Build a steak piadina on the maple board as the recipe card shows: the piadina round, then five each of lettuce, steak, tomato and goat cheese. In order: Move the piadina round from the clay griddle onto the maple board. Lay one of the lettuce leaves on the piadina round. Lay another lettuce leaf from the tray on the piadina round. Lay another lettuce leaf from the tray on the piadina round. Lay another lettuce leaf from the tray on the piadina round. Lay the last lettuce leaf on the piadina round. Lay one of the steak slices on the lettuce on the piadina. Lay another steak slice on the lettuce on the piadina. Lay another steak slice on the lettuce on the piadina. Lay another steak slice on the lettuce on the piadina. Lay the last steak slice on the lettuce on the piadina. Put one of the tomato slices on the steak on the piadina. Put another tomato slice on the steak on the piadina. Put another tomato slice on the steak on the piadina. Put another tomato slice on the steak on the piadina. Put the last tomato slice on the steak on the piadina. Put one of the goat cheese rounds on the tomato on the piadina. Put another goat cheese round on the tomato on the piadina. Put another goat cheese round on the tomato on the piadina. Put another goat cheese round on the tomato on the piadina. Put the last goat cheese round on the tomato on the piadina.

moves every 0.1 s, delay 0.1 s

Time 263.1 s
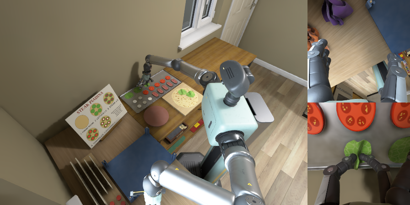C550 R484800564491599512427502432003t500488646i523603629m500508647r477603629e551708520 L499731294499600500498500600126t500576645i523426647m500426647r477426647e565634264

Rm500493499
Rt500505498m500495498
Rt500509497i500497502m500491496r500497502
Rt500512495i500494505m500487493r500494505
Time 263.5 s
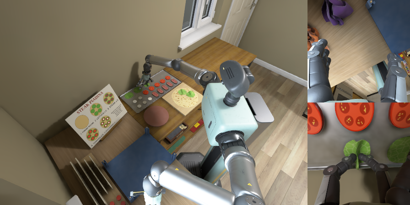C550 R484800563491599512427502432001t500487646i523603629m500506647r477603629e551708520 L499731294499600500498500600126t500576645i523426647m500426647r477426647e565634264

Rt500513495i500494505m500486493r500494505
Ri500494505r500494505
R500503498i500494505r500494505
R500502498i500493505r500493505
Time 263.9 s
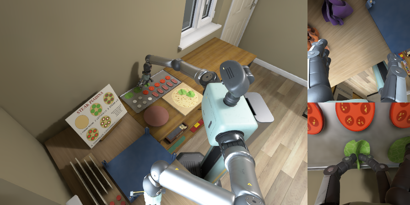C550 R484800564491599512427502432000t500488645i523596634m500506647r477596634e551708520 L499730294499600500498500600126t500576645i523426647m500426647r477426647e565634264

R500500498i500493504r500493504
R501499498i500493504r500493504
R501495499i500493504r500493504
R501491499i500493504r500493504
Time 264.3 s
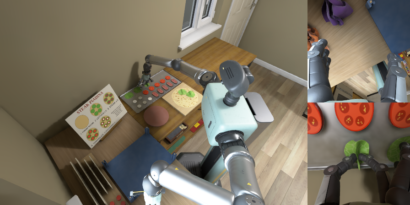C550 R484800563491599512427501432000t500488645i523588640m500506647r477588640e551708520 L499731294499600500498500600126t500576645i523426647m500426647r477426647e565635264

R501485498t500510496i500493504m500488494r500493504
R503478498t500508497m500492496
R508470496500501500500t500507498i500501499m500493497r500501500
R515466492499502500500i500505497r500504497
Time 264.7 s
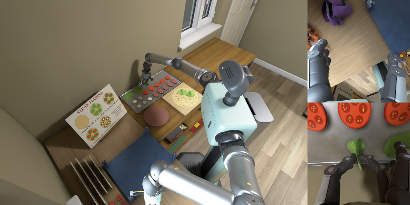C550 R484794563491599511427501432000t500489645i523580644m500506647r477580644e553705522 L499730294499600500498500600126t500576645i523426647m500426647r477426647e565634264

R527471485498504500500i500506497m500492497r500505497
R539480477498506499500t500507497i500503498m500490496
R546489473498507499500t500508496i500499500m500489495r500500501
R547496472497507499500t500509496i500496502m500487494r500497502
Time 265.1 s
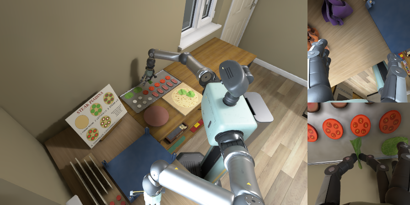C550 R494782557492599510423500436000t500489646i523585642m500507647r477585642e569698530 L499730294499600500498500600126t500576645i523426647m500426647r477426647e565635264

R547499472497508499500t500510496i500495502m500486494r500496502
R547500471497508498500t500511495i500496502m500485493r500498501
R547500471497507498500i500497502r500498501
R548500471497507499500i500498501r500497501e530467498
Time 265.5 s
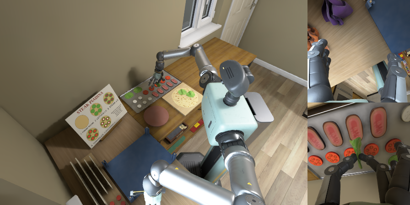C550 R515781545495600508416500445000t500489646i523580644m500507647r477582644e587682533 L499730294499600500498500600126t500576645i523426647m500426647r477426647e565634264

R548500471497508499500i500498501r500498501e528470496
R548500472497508499500r500498501
R548500472497507498500r500498501
R546501472497507498500
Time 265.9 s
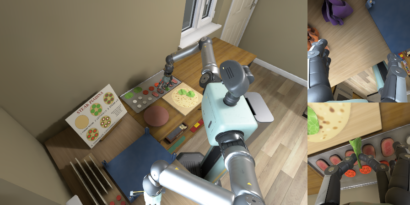C550 R536781532498600505411500455000t500489646i523578645m500507647r477580645e599667531 L499730294499600500498500600126t500576645i523426647m500426647r477426647e565634264

R545507473497507499500t500509496m500487494
R541514476497506499500t500507497i500501500m500491496r500501499
R529522483498504499500t500506498i500504498m500492497r500505498
R516528490499502499500i500506497r500507496
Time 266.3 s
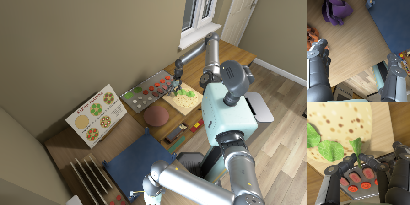C550 R555784520500600501406501465000t500489646i523578645m500507647r477578645e607659528 L499730294499600500498500600126t500576645i523426647m500426647r477426647e565634264

R507525496i500507496r500507496
R502517500r500505497
R501508500i500504498r500504498
R502502499
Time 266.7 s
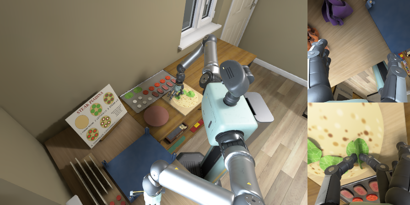C550 R559795518501600500406501467000t500489646i523585641m500507647r477585641e603664530 L499731294499600500498500600126t500576645i523426647m500426647r477426647e565634264

hold
Rt500507497i500499501m500490496r500499501
R501500500t500508497i500496502m500488495r500496502
Ri500495502
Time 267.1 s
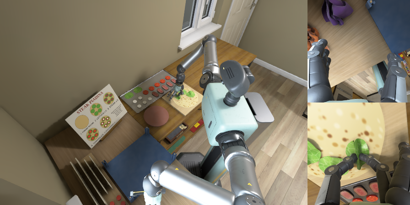C550 R559795518501600501406501467000t500489646i523587640m500507647r477588640e603664530 L499731294499600500498500600126t500576645i523426647m500426647r477426647e565634264

Ri500496502r500496502
Ri500496502r500496502
Rm500489495
R501500500500499500500t500504497i500502499m500493496r500501499
R501501500500498500500t500495499i500512493m500504499r500512493
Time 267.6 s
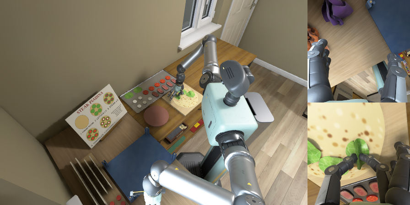C550 R559795518501600501406501466000t500489646i523581644m500507647r477581643e603664530 L499731294499600500498500600126t500576645i523426647m500426647r477426647e565634264

R501501499500497500500t500488499i500517489m500514499r500519488
R501500499500496500500t500486500m500516500
R501499500500496500500t500487500i500511492r500510492
R501499500500497500500t500489500
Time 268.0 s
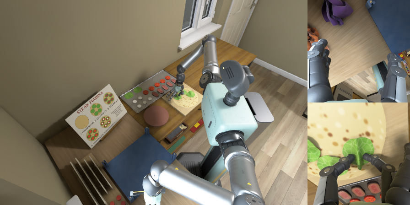C550 R559796518501600501408501462021t500480645i523597634m500519646r477599632e603664530 L499731294499600500498500600126t500576645i523426647m500426647r477426647e565634264

R500499500500497500500t500494500i500504496m500504500
R500499499500496500500t500500501r500503497
R501498499500496500500t500501500i500500499m500499500r500502498
R501497499500496500500i500499501
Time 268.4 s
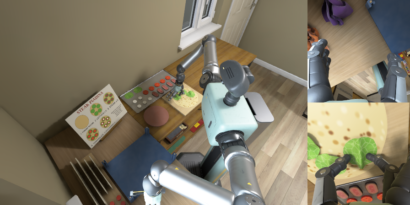C550 R559795518501600501409501457033t500473645i523601630m500524646r477600632e603664530 L499730294499600500498500600126t500576645i523426647m500426647r477426647e565634264

R501495500500497501500i500500501r500501499
R501492500500498501500
R499487500500498500500t500502500i500501499r500504496
R496482501t500501500i500499500r500503497
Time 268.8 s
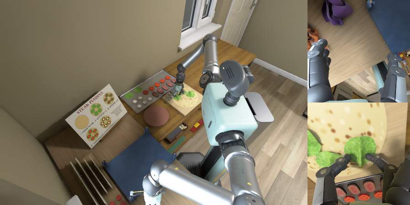C550 R559793518500600501412501453030t500474645i523602630m500522646r477598633e604662530 L499730294499600500498500600126t500576645i523426647m500426647r477426647e565634264

R485482504501498501500
R471485508501496502500i500502498m500501500r500502498
R459490511502495502500t500501500i500502498
R454496512502494501500i500505496
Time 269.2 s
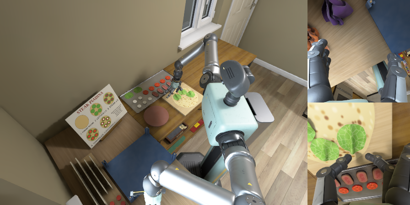C550 R550786521499600502414500449029t500475645i523598633m500522646r477597634e604661529 L499730294499600500498500600126t500576645i523426647m500426647r477426647e565634264

R451499513502494502500i500502498r500503498
R451499513502494502500i500503497
R451498513502493502500i500504496r500504497
R453498513502493502500i500503498r500504496
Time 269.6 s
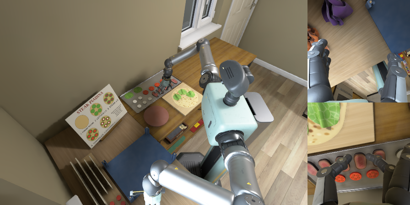C550 R527786527496600504419499441029t500476645i523597634m500523646r477599632e594673533 L499730294499600500498500600126t500576645i523426647m500426647r477426647e565634264

R452499513503494502500i500502498
R451499513503494502500i500504496r500503497
R452499513503494502500r500502498
R451499513503494503500
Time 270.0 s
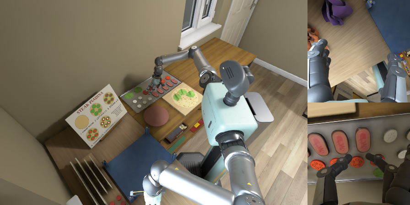C550 R505785533493600506426499433029t500476645i523600631m500523646r477599632e582689533 L499730294499600500498500600126t500576645i523426647m500426647r477426647e565634264

R452499512503493502500e460529487
R451499512503493502500e457523484
R451499513504494502500r500503498
R451500513504494502500
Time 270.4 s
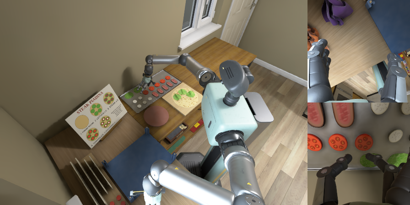C550 R483786539489599509433499426029t500476645i523602629m500523646r477598633e565701528 L499731294499600500498500600126t500576645i523426647m500426647r477426647e565635264

R456505511503494502500r500504496
R463511510503495502500
R476516508503497502500
R489518504
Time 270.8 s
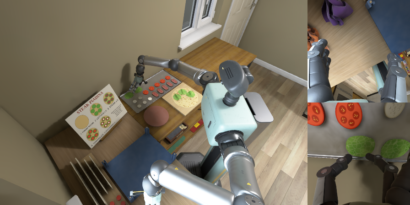C550 R465790544486598511439500421029t500476645i523602629m500523646r477602630e546706517 L499731294499600500498500600126t500576645i523426647m500426647r477426647e565635264

R498512502
hold
hold
hold
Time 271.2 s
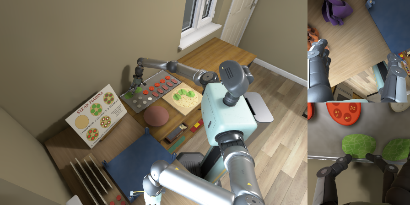C550 R463794545486598512439501420029t500476645i523602629m500523646r477602629e542708514 L499730294499600500498500600126t500576645i523426647m500426647r477426647e565635264

R501507499500500500500
R501514498499500499500
R501514498
R501510499
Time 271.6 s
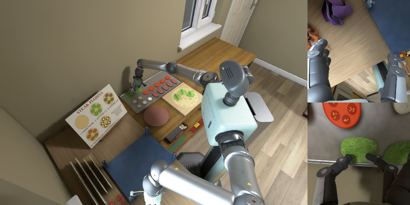C550 R463799544487598511440501420029t500476645i523602629m500523646r477602629e540709513 L499731294499600500498500600126t500576645i523426647m500426647r477426647e565635264

R502505499
hold
Rt500504499i500499501m500495499r500498502
Rt500507498i500496504m500490497r500495504
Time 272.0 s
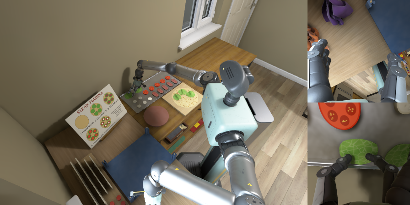C550 R463800544486598511439501420029t500476645i523602629m500523646r477602629e540710512 L499730294499600500498500600126t500576645i523426647m500426647r477426647e565635264

Rt500508498i500494505m500488497r500494505
Rt500508498i500494505r500494505
Rt500506499i500494505m500494499r500494505
Rt500506499i500493505m500495499r500493505
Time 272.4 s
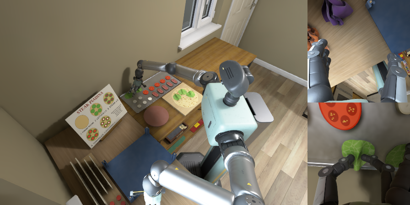C550 R464800545487598511439501420011t500483643i523596634m500512643r477596634e540710512 L499731294499600500498500600126t500576645i523426647m500426647r477426647e565635264

Rm500496499r500493504
R501498499t500504500i500493504m500496500r500493504
R501496499t500504500i500493504r500493504
R501493499i500493504m500497500r500493504
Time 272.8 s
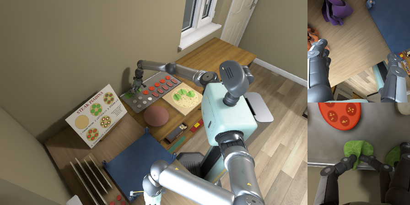C550 R463800544487598511440501420002t500487642i523588640m500507643r477588640e540710512 L499731294499600500498500600126t500576645i523426647m500426647r477426647e565635264

R502489499t500502501i500493504m500499501r500493504
R502484499t500500501i500496502m500502501r500496502
R503479499i500501499m500501501r500501499
R507472498500501500500t500501500i500504498r500504498
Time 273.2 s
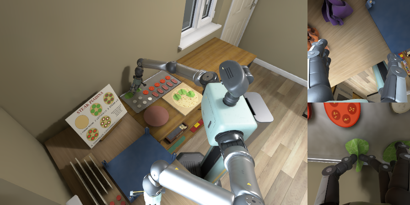C550 R463795544486598511439501420002t500488643i523581644m500508644r477581644e541708513 L499730294499600500498500600126t500576645i523426647m500426647r477426647e565635264

R515467495499503500500i500505497r500506497
R529471492498506500500t500502500m500498500e529487522
R542479488498510500500t500502500i500501499m500497499r500501499e538483526
R550489485497512499500t500503499i500498501m500495498r500498501e544482524
